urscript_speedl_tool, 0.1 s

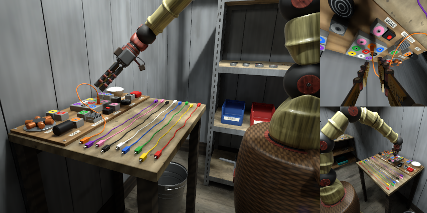R -243 187 866, -67 71 -22, 28 -4 -96, 24. Base. Camera 310, 0 31 95, 100 0 0

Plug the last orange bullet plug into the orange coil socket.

speedl(in_tool([-0.088, 0.030, -0.051, -0.04, 0.05, 0.61]), a=5)
rq_move(207)
set_base([0.000, 0.000, 0.00])
